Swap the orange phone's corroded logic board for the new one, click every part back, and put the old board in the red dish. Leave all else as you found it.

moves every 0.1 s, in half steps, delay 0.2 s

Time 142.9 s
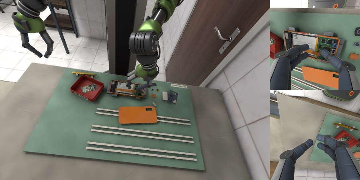C555 R414603358507597475597500526008t500487645i512512647m488512647e444545461 L513623339471596503595529492030t500524646i512477647m488477647e545549418

L504518501
L507518503
L507520505
L507524505t500503501
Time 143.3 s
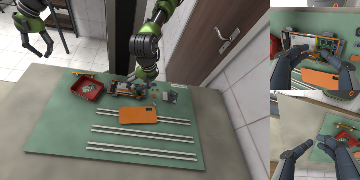C555 R414602358507597475597500526008t500487645i512512647m488512647e444545461 L514625339471596503595529492028t500522645i512477647m488477647e545549417

L505528505t500505502
L503530507t500508503
R500500500 L501532508t500511504
Lt500513505
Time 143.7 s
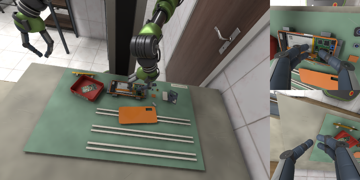C555 R414602358507597475597500526008t500487645i512512647m488512647e444545461 L515626339471596502595529492022t500516642i512477647m488477647e545549417

Lt500516506
Lt500519507
Lt500521507
Lt500523507
Lt500525508
L497524507t500527508
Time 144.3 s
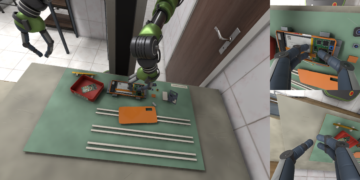C555 R414602358507597475597500526008t500487645i512512647m488512647e444545461 L515627339472596502596528492021t500515642i512477647m488477647e545549417

L497518507t500528508
L497512505t500529507
L496506503
L496502503t500527504
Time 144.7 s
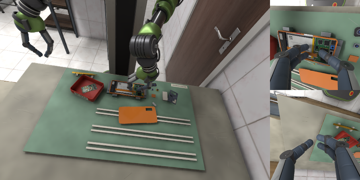C555 R414602359507597475597500526008t500487645i512512647m488512647e444545461 L514626339472596502596528492024t500518644i512477647m488477647e545549417

L496498501t500526503
L498490500t500525502
L502480502
L502474500t500515500
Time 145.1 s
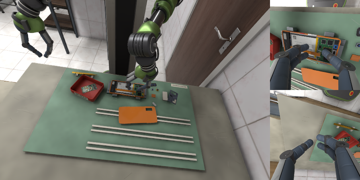C555 R414603358507597475597500526008t500487645i512512647m488512647e444545461 L513624339471596502595529492034t500528648i512477647m488477647e545549417

L497470493t500505499
L485476476t500493499
L469488455t500482498
L461502442t500482498
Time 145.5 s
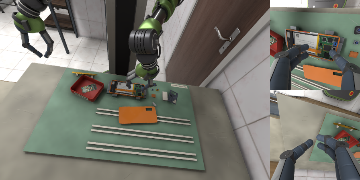C555 R414602358507597475597500526008t500487645i512512647m488512647e444545461 L513620338471596503595529492051t500545648i512477647m488477647e545549417

L460512440t500487498
L469518457
L484520481t500497499
L496516499
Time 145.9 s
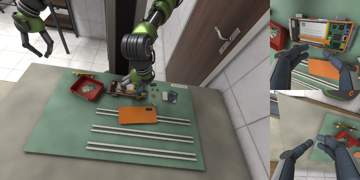C555 R414602358507597475597500526008t500487645i512512647m488512647e444545461 L507621329471596503595529492032t500526646i512477647m488477647e541548408

L500508510
L503504514
L501500514
L502500510
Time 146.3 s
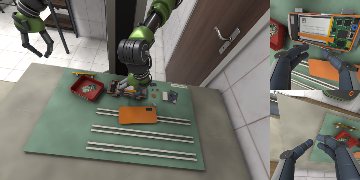C555 R414602358507597475597500526008t500487645i512512647m488512647e444545461 L506623328471596503595529492030t500524645i512477647m488477647e539547405

hold
hold
L501500504
hold
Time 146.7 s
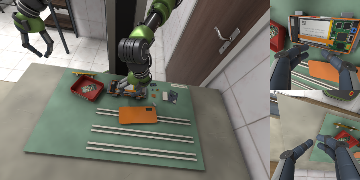C555 R414603358507597475597500526008t500487645i512512647m488512647e444545461 L506623329471596503595529492030t500524645i512477647m488477647e540547406

hold
hold
L500492500
L500484500
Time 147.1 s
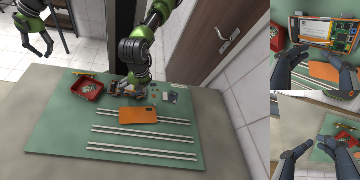C555 R414602358507597475597500526008t500487645i512512647m488512647e444545461 L506623329471596503595529492030t500524645i512477647m488477647e540547406

L493482507
L483486517
L469494530
L458500538
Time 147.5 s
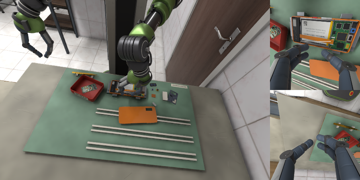C555 R414603358507597475597500526008t500487645i512512647m488512647e444545461 L505621330471596503595529492030t500524645i512477647m488477647e540547407

L460504538
L469504530
L483504519
hold
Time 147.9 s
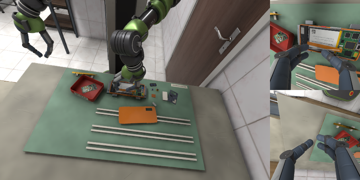C555 R414602358507597475597500526008t500487645i512512647m488512647e444545461 L499621335471596503595529492030t500524645i512477647m488477647e540548409

L499500504
hold
hold
L500506502
L500512502
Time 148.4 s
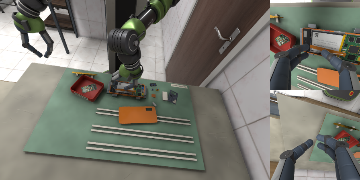C555 R414603358507597475597500526008t500487645i512512647m488512647e444545461 L497622337471596503595529492030t500524645i512477647m488477647e540548410

L502518502
L507518503
L509518502
L509520504
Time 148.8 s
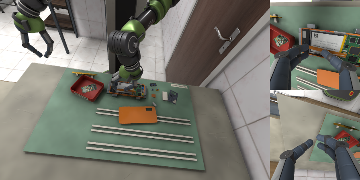C555 R414603358507597475597500526008t500487645i512512647m488512647e444545461 L497623337471596503595529492030t500524645i512477647m488477647e539548410

L507522505
L505524505t500505502
Lt500507503
Lt500510504
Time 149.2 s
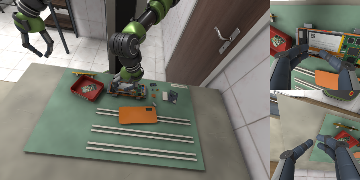C555 R414602358507597475597500526008t500487645i512512647m488512647e444545461 L499625337471596502595529492024t500518643i512477647m488477647e540548410

Lt500512505
Lt500514506
Lt500516506
Lt500517506
L499516504t500519506
L497510505t500520506
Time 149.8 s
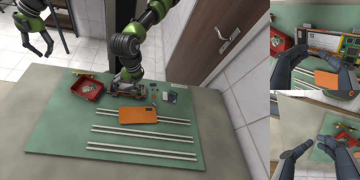C555 R414602358507597475597500526008t500487645i512512647m488512647e444545461 L499625337472596502596528492023t500517643i512477647m488477647e540548410

L496504503t500521506
L494500503t500521505
L494496503t500520504
L496490503t500519503
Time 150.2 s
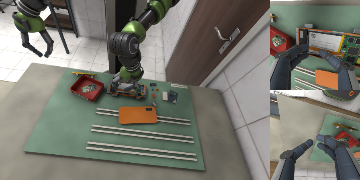C555 R414602358507597475597500526008t500487645i512512647m488512647e444545461 L498624337471596502595529492026t500520645i512477647m488477647e539548410

L500482502t500517502
L502474502t500512500
L502476502t500505499
L500488502t500490498
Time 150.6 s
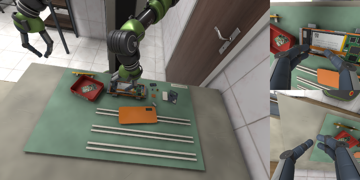C555 R414603358507597475597500526008t500487645i512512647m488512647e444545461 L497623337471596503595529492040t500534649i512477647m488477647e539548410

L501500504t500486498
Lt500487498
Lt500492498
hold
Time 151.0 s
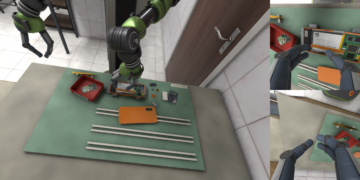C555 R414602358507597475597500526008t500487645i512512647m488512647e444545461 L497620337471596503595529492038t500532647i512477647m488477647e540548410

hold
hold
L500500502
hold
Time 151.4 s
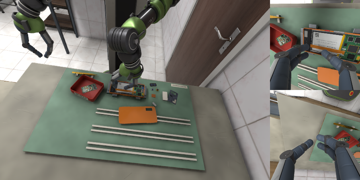C555 R414603358507597475597500526008t500487645i512512647m488512647e444545461 L497621337471596503595529492030t500524645i512477647m488477647e540548410

Li500501500m500501500
L500500500498504500500t500495500i500505500m500505500
L502500500498506498500
L504500501498514498500i500505500m500505500
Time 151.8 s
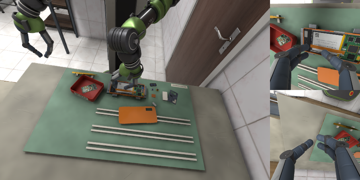C555 R414602358507597475597500526008t500487645i512512647m488512647e444545461 L497621337471596503595529492030t500524645i512477647m488477647e540548410

L508500500497522496500t500495500i500505500m500505500
L510500500497530496500t500495500i500505500m500505500
L510500500495534495500t500495500i500505500m500505500
L510500500495538495500t500495500i500505500m500505500
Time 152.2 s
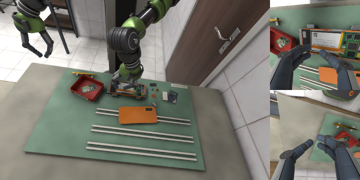C555 R414603358507597475597500526008t500487645i512512647m488512647e444545461 L498621337472596504595528483018t500518645i512483647m488483647e540548411

L510500500495540495500t500495500i500505500m500505500
L512500498495540493500t500498499i500502499m500501499
L512502498495540493500t500495498i500504498m500504498
L512502500495540493500t500499500i500502500m500501500
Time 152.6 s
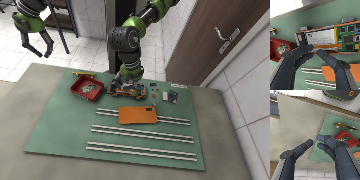C555 R414603358507597475597500526008t500487645i512512647m488512647e444545461 L500621336476597507589525463006t500512645i512489647m488489647e540548412

L512502500495540495500t500496499i500503499m500504499
L512500500493540495500t500497499
L512500498493540495500t500502501i500499501m500499501
L510500500493540495500t500499500i500501500m500500501
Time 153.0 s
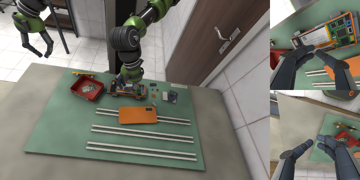C555 R414603358507597475597500526008t500487645i512512647m488512647e444545461 L501622336482598509579520443001t500509644i512492646m488491646e541548414

L510502500495540495500t500498500i500502500m500501500
L512502500495540495500t500501501i500499501m500499501
L512500498495540495500
L512500500495540495500i500498501
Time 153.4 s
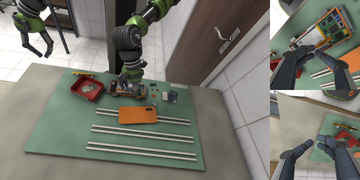C555 R414603358507597475597500526008t500487645i512512647m488512647e444545461 L503622336487599510565516426000t500508644i512493646m488492646e543549416

L510500500493540495500m500499500
L511502502493540493500
L510502500493540493500
L510500500495540495500
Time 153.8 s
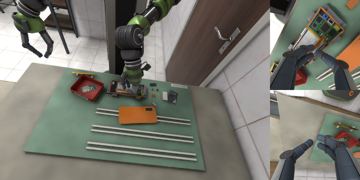C555 R414603358507597475597500526008t500487645i512512647m488512647e444545461 L505622335492599509546512412002t500510645i512491647m488491647e544549418

L512500500495540495500
L512500500495538495500
L510502500495536495500
L508500500495530497500
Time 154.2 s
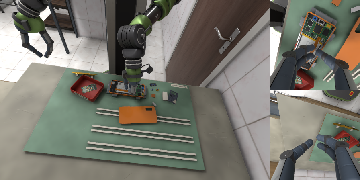C555 R414603358507597475597500526008t500487645i512512647m488512647e444545461 L507622335497600508526508404003t500510645i512491647m488490647e546549421

L506500501497522496500
L504500501498514498500
L502500502
hold
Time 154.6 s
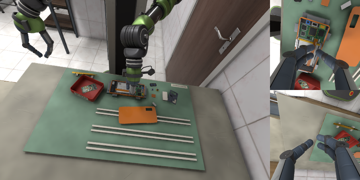C555 R414603358507597475597500526008t500487645i512512647m488512647e444545461 L508623334501600506510506401003t500510645i512491647m488490647e547549423

hold
Lt500499500i500501500m500502500
Lt500497499i500504498m500505498
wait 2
Li500502499m500502499
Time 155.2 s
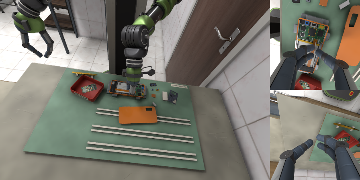C555 R414603358507597475597500526008t500487645i512512647m488512647e444545461 L509623334501600505508505400001t500510645i512492647m488492646e547550423

hold
hold
hold
hold
hold
Lt500498500i500502499m500502499
hold
hold
Li500502499
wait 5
Lt500503501i500498501m500498501
Lt500514504i500485505m500485505
Lt500538507i500461508m500461508
Lt500556503i500447506m500447506
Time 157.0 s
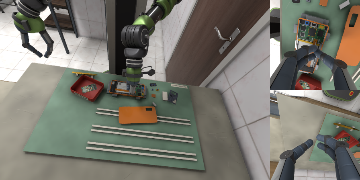C555 R414603358507597475597500526008t500487645i512512647m488512647e444545461 L509623334501600505508505400000t500507645i512496644m488496644e547550423

Lt500553497i500451500m500451500
Lt500533495i500464495m500464495
Lt500518495i500478494m500478494
hold
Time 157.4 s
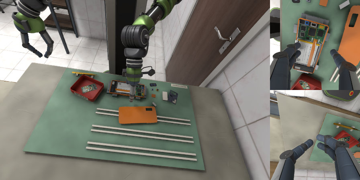C555 R414603358507597475597500526008t500487645i512512647m488512647e444545461 L509623334501600505508505400092t500558651i512448653m488448653e547550423

Lt500504498
Lt500492499i500506499m500506499
Lt500488499i500511499m500511499
Li500511499m500511499
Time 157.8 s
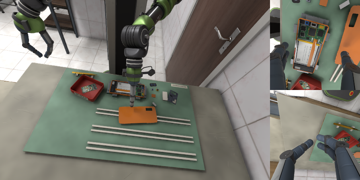C555 R414603358507597475597500526008t500487645i512512647m488512647e444545461 L509623334501600505508505400126t500575646i512427647m488427647e547550423

Lt500490499i500511499m500510499
Lt500488500i500512500m500512500
Lt500488500i500513500m500512500
Lt500488500i500513499m500513500
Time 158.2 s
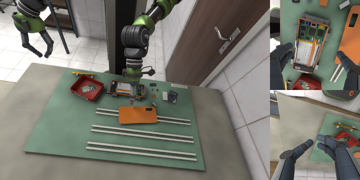C555 R414603358507597475597500526008t500487645i512512647m488512647e444545461 L509623334501600505508505400106t500562645i512440646m488440646e547550423

Lt500488497i500513495m500512496
Lt500488492i500513489m500512491
Lt500487487i500514486m500513485
Lt500488487i500511489m500512488
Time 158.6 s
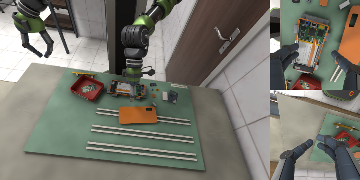C555 R414603358507597475597500526008t500487645i512512647m488512647e444545461 L509623334501600505508505400075t500548645i512456645m488455646e547550423

Lt500489491i500510494m500511492
Lt500489495i500509498m500510497
Lt500490498i500513499m500511499
Lt500487500i500512500m500512500
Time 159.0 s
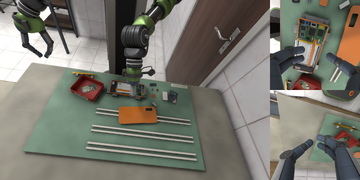C555 R414603358507597475597500526008t500487645i512512647m488512647e444545461 L509623334501600505508505400044t500532631i512471631m488470632e547550423

Lt500493500i500504500m500505500
Lt500492497i500505498m500506498
Lt500497500i500503500m500503500
Lt500493497i500506498m500505498
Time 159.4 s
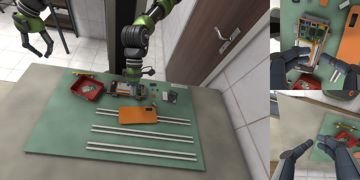C555 R414603358507597475597500526008t500487645i512512647m488512647e444545461 L509623334501600505508505400020t500519630i512483631m488482631e547550423

Lt500486492i500511495m500511495
Lt500498499i500502499m500502499
Lt500494497i500506498m500506498
Lt500507506i500495504m500496504
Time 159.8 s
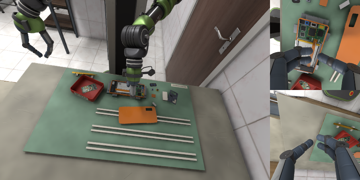C555 R414603358507597475597500526008t500487645i512512647m488512647e444545461 L509623334501600505508505400006t500512626i512489629m488487629e547550423

Li500496503m500497503
Lt500506504
hold
hold
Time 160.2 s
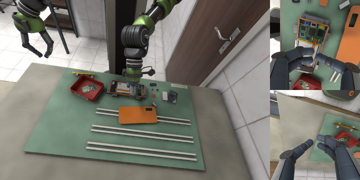C555 R414603358507597475597500526008t500487645i512512647m488512647e444545461 L509623334501600505508505400006t500512628i512489630m488489630e547550423

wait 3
L501508504t500498499i500501499m500501499
L501520504t500494497i500505498m500504498
L501530504t500498499i500502499m500502499
L499532504500500502500t500494497i500505498m500505498
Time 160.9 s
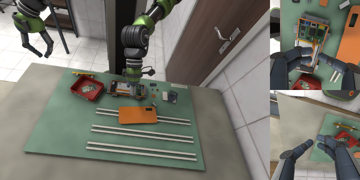C555 R414603358507597475597500526008t500487645i512512647m488512647e444545461 L509623334501600505508505400010t500514629i512487631m488487630e547550423

L499528504t500499500i500501500m500501500
L501518504t500495498i500504499m500503499
L500512502t500503503i500498502m500498502
L500508502
